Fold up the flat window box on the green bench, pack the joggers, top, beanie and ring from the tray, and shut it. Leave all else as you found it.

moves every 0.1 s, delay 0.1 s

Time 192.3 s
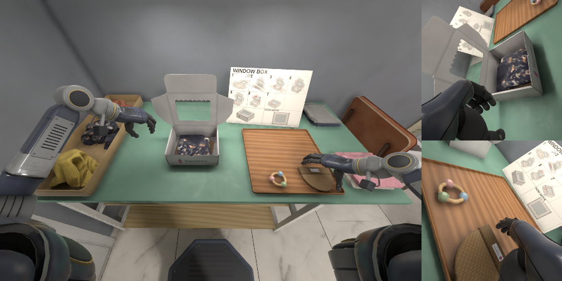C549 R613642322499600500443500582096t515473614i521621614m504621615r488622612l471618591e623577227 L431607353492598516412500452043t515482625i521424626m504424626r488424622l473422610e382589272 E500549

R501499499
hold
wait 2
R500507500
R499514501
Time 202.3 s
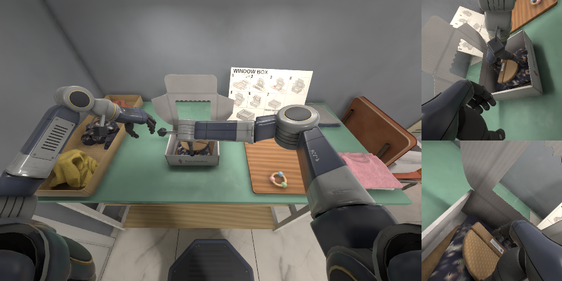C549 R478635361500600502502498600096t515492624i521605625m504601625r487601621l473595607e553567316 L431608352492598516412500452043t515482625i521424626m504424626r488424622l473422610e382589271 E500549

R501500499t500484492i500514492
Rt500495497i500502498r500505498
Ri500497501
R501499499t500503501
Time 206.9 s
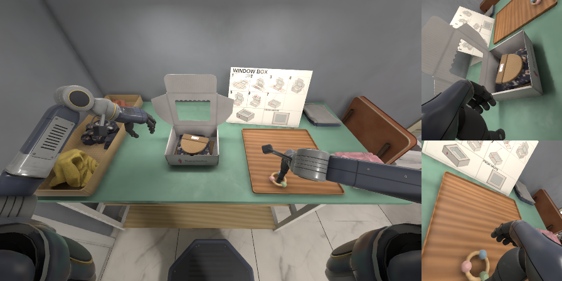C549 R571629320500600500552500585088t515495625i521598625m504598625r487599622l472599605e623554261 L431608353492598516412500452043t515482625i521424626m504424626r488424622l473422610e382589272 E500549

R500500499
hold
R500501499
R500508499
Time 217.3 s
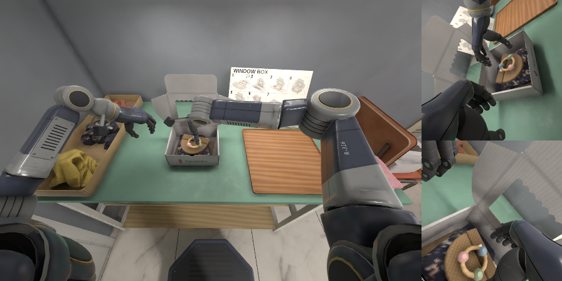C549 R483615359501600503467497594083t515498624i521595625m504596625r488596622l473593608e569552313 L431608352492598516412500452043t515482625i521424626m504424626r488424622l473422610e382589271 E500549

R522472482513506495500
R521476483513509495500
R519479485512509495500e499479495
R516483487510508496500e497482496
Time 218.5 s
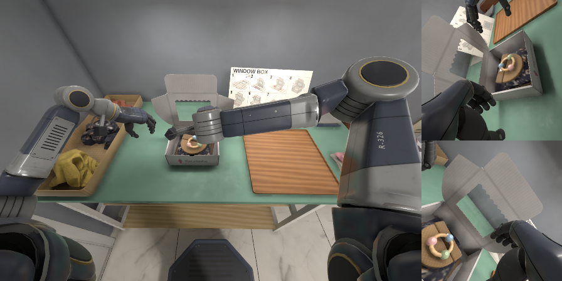C549 R496599350515594530480473594083t515498624i521595625m504596625r488596622l473593608e571538310 L431607353492598516412500452043t515482625i521424626m504424626r488424622l473422610e382589271 E500549

R501485499e500486500 L501485499e500484501
R501479499e500480500 L501479498e500479502
R501476499e501479500 L501475498e500478503
R501475499e501480500 L501475499e501478503
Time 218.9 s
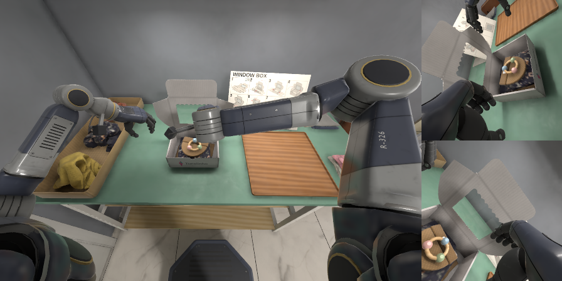C549 R496597350515594530480473594083t515498624i521595625m504596625r488596622l473593608e571538309 L431606352492598516412500452043t515482625i521424626m504424626r488424622l473422610e382588271 E500549

R501476499e501479500 L501477499e501478503
R501479499e500480500 L501479499e501479502
R501480499e500481500 L501480499e501480502
R501481499e500482500 L501480499e501480502
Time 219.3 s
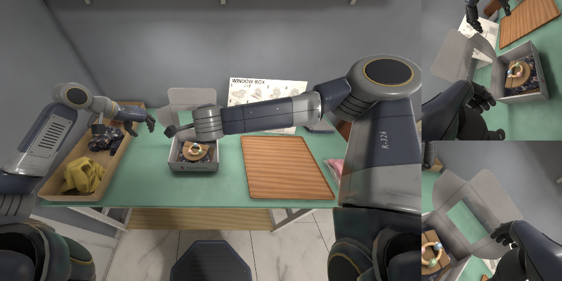C549 R497597350516594530480473594083t515498624i521595625m504596625r488596622l473593608e571537309 L431606352492598516412500452043t515482625i521424626m504424626r488424622l473422610e382588272 E500549

R501481499e500482500 L501481499e501481502
R501481499e500482500 L501481499e501481502
R501481499e500482501 L501481499e501481501
R501482498e500481501 L501482499e501480501
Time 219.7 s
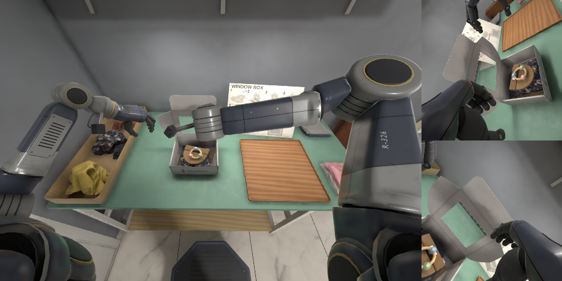C549 R496597350515594530480473594083t515498624i521595625m504596625r488596622l473593608e571538309 L431606353492598516412500452043t515482625i521424626m504424626r488424622l473422610e382588272 E500549

R501485498e499483502 L501486499e501482500
R501492499e499490501 L501492498
Re500498501
hold
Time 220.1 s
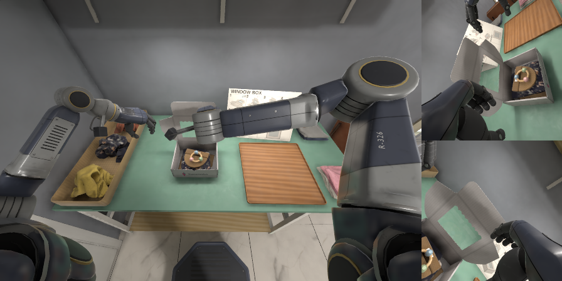C549 R496599350516594530480473594083t515498624i521595625m504596625r488596622l473593608e571539310 L431608352492598516413500452043t515482625i521424626m504424626r488424622l473422610e382589271 E500549

hold
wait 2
Lt500501500i500498500m500502499
Lt500509501i498489501m501515491r500507498l500503499
Lt500520501i496479501m502529473r501523484l503520494
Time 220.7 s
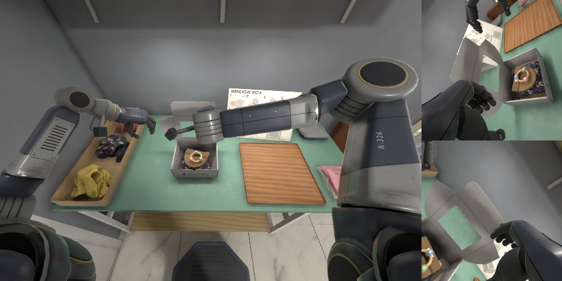C549 R496599350515594530480473594083t515498624i521595625m504596625r488596622l473593608e571539310 L431608352492598516412500452043t515483625i521423626m504426625r488425621l473423610e382589271 E500549

Lt500525499i495478499m502527462r502535460l507537476
Lt500520497i496483496m502513465r502524454l506532459
Lm501504481r501509469l502513462
Lm500502492l500502479
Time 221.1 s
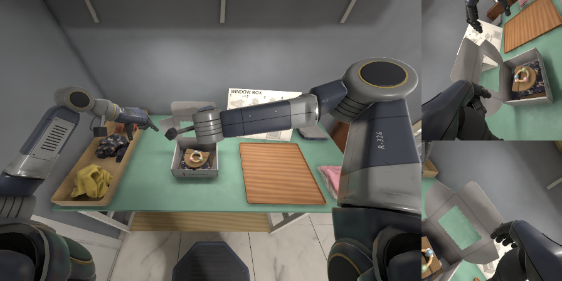C549 R496599350515594530480473594083t515498624i521595625m504596625r488596622l473593608e571539310 L431608352492598516412500452068t515510624i516398625m506456582r490460576l479462575e382589271 E500549

Lm500500494l500500492
Lr500500495l501500496
Ri499501500m500497500r500499500 Lr500499496
Rt500497500i498504500m500479495r500491500l500501500
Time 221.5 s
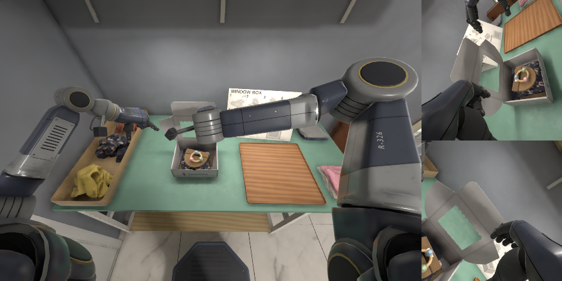C549 R496599350515594530480473594083t515498624i521595625m504596625r488596622l473593608e571539310 L431608352492598516412500452070t515512623i515399625m506456574r490460568l479461560e382589271 E500549

Rt500493500i496507500m500461480r500465489l502477502 Lr500500499
Rt500491499i495508499m502456458r502450466l506450487
Rm502473460r503459452l506451463
Rt500497499m501490476r502482460l504474455
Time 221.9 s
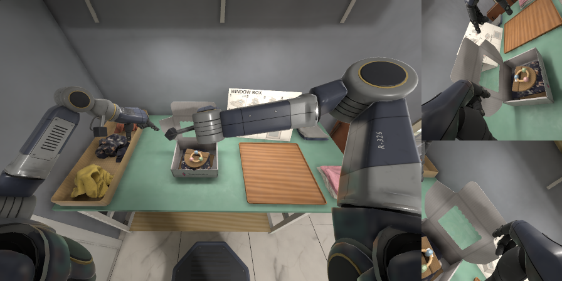C549 R496599350515594530480473594071t515490624i516604624m505548592r488549597l477552602e571539310 L431608352492598516412500452070t515512623i515399625m506456574r490460566l479461560e382589271 E500549

Rl500496470
Ri500501500m500499495l500501489
Rr500500498
Rl501500498
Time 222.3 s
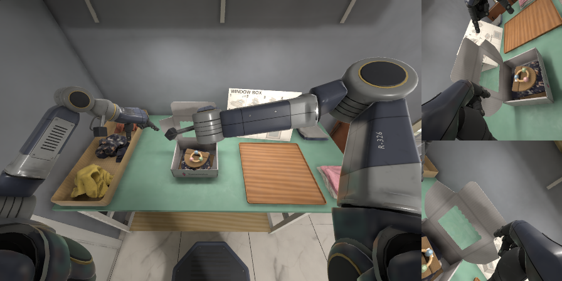C549 R496599350515594530480473594071t515488623i515605624m506544576r490539568l479539563e571539310 L431608352492598516412500452070t515512623i515399625m506456574r490460566l479461560e382589271 E500549

R501499500t500509501i500496501r500501499l500500497 L501499499t500495501i500504500
R499497505500501500500i500491501 L497500500503502498500t500489501i500511500
R496494511501502500500t500508501i500491501 L493501501507505497500t500485501
R494493514501503500500t500506500i500494500 L489503501511507495500t500487500i500506498
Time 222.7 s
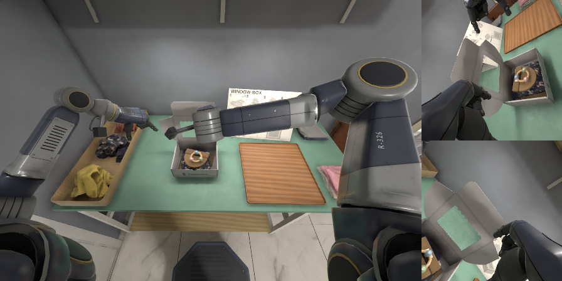C549 R496598352516594530481473594059t515496624i515598625m506543575r490540566l478539560e569539310 L430608353494598519411503454057t515504624i515408627m506456574r490460566l479461560e382591269 E500549

R493492516501503499500t500506500i500494500 L486504501513508494500t500488500i500509499
R493491518502504499500t500505500i500494500 L485505502514509493500t500498500i500503500
R492491519502504500500t500506500i500494500e485499502 L484505503514510493500t500491500i500510500m500500499r500500498l500500499
R493491520502504500500t500506500i500494500e485499502 L484505502514510493500t500496500i500504500m500501500r500500499l499500500
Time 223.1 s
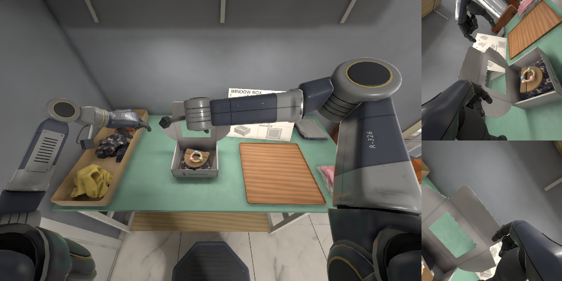C549 R493595360518593531486471595049t515503624i515590625m506543575r490540566l478539560e564539311 L424610355507592538408520468042t515492624i515415625m506456574r490460566l479461560e385601262 E500549

R493490521502504500500t500505500i500494500e485500502 L485505503514509493500t500496500m500500501r500500501l500500501
R492491520502504500500t500505500i500494500 L486506506510506490500t500495500i500506500m500500501r500500501l501500500
R492491520502504500500t500505500i500495500 L488507509504502487500t501487499i501515499m500500497r500499498l501500497
R492491520502504500500t500504500i500495500 L494506510497498487500t500498500i500502500m500500499r500500499l500500499
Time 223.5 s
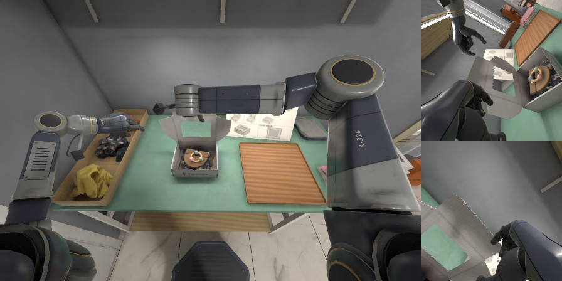C549 R489591369521593532492469595038t515510624i515582625m506543575r490540566l478539560e557539313 L418612358524583551409537482030t515485624i515424625m506456574r490460566l479461560e389607261 E500549

R493491520502504500500t500504500i500495500 L500504510491494488500t500505500i500493500m500500501r500500501l500500501
R493491520502504500500t500503500i500495500 L502503510488492488500
R493491519502503500500t500504500i500495500e480501500 L502503509487492488500e500495509
R493495517502503500500t500504500i500496500 L502503509487493488500t500501500
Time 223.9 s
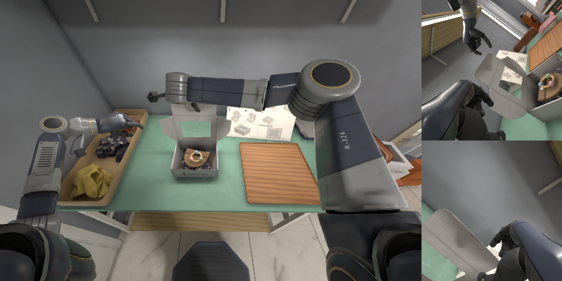C549 R485587378523592532497468595031t515514624i515576625m506543575r490540566l478539560e549540313 L418615362536583542420551469033t515486624i516421625m506456574r490460566l479461560e390607264 E500549

R495499514502503500500t500504500i499496500 L502503509488493489500
R496505510502502500500t500504500i499496500 L502503509488492489500
R498508507502502500500t500504500i500496500 L502503509488492489500
R500510503502501500500t500504500i500495500 L502503509488492488500
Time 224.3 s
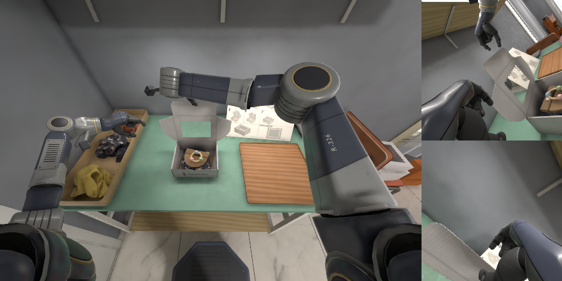C549 R483588385525591533501465594023t515519624i515571625m506543574r490540566l478539560e544543313 L419616366547583530434556450034t515487624i516420625m506456574r490460566l479461560e391606268 E500549

R501511500t500504500i500495500 L502504509487492488500
R501511498502500500500t500504500i500495500 L502504509487492489500
R501512498t500504500i500495500 L501504509488492489500
R501511498t500504500i500495500 L501504509488492488500
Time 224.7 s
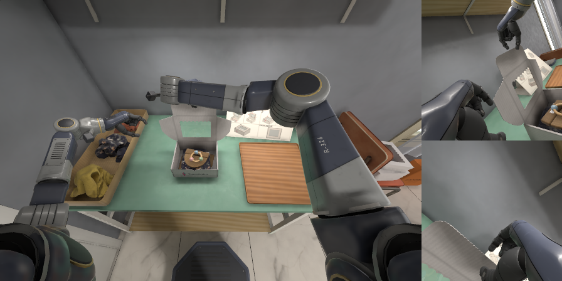C549 R483593385525590535502463593016t515524624i515566625m506543574r490540566l478539560e543546314 L419618371558579520450554432034t515487624i516420625m506456574r490460566l479461560e392606271 E500549

R501509498t500504500i500495500 L502504509488493488500e501496508
R501505498501500500500t500505500i501495500 L502504508488493489500
Rt500505500i501495500 L501504508488492489500
Rt500505500i501495500 L502504508487492488500
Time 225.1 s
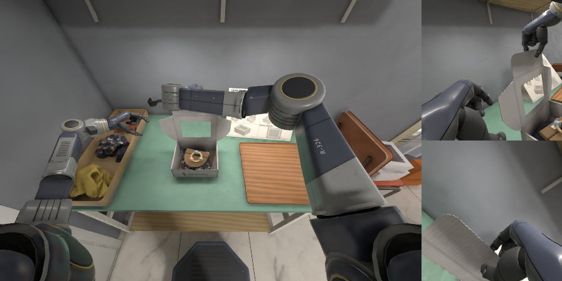C549 R483597385525590536502462593007t515529624i516560626m506543574r490540566l478539560e543547314 L420620374569571513468547418034t515487624i516420625m506456574r490460566l479461560e393605273 E500549

Rt500505500i500495500 L503505509487492488500
Rt500505500i500494500 L502505509488492489500
Rt500505500i501495500 L502505508488493489500
Rt500505500i501496499 L502504508488492489500
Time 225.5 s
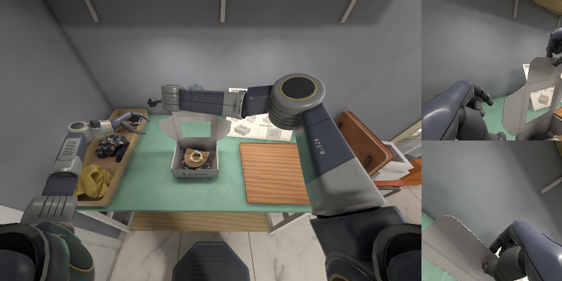C549 R483597385525590536502462593000t515535624i516554626m506543574r490540566l478539560e543547314 L421622379580559509485534407034t515487624i516420625m506456574r490460566l479461560e395605276 E500549

Rt500502499i501496499 L502504508488492489500
R501500499t501511496i502488496m500500498r500500498l501501498 L503505507488493488500
Rt502520492i504479491m500500497r500500497 L502505508488492488500
Rt503525489i504475487m500500497r500500497l501500497 L502504507488492489500
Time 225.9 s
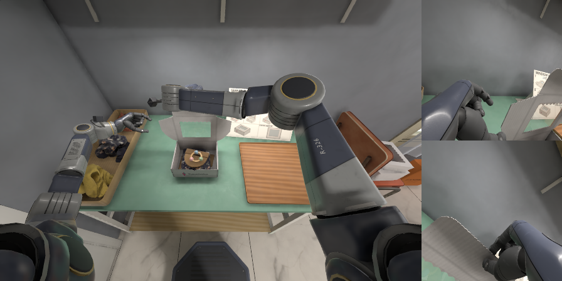C549 R483597385525590536502462593000t515537624i518550625m506543573r490540565l479539559e543547314 L422624383588546509501517401034t515487624i516420625m506456574r490460566l479461560e397606278 E500549

Rt503525489i504478489m500500497r500500497l501500497 L502503506489494491500
Rt503526489i504477489m500500497r500500497 L502503505492495493500
R501499496m501500497r500500497l500500498 L502502503494496495500
R502499487503500500500i504476488m501500497r500500497l500500498e502494499 L502500501497498497500
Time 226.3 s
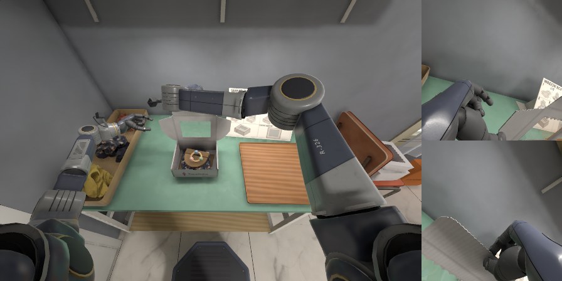C549 R482597385525590536502463593000t515538624i517549625m506544569r490540561l479539555e543547314 L422626386593536511511502401034t515487624i516420625m506456574r490460566l479461560e398606279 E500549

R502500480505500500500
R501500481507500500500i504478489m500500497r500501497l500501498 L501498498
R501501485509500500500
R501501489510500500500t504526489m500500497r500501498l500501498
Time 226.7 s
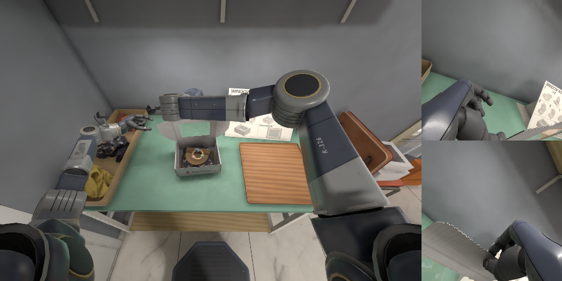C549 R482597379525587543502455589000t515538624i517548625m507544566r490541558l478540553e544546314 L422626386593534511512500401034t515487624i516420625m506456574r490460566l479461560e398606279 E500549

R501502490509500500500
R501502491509500500500
R501502491510500500500m500501499r500501499l500501499
R501502492510500499500
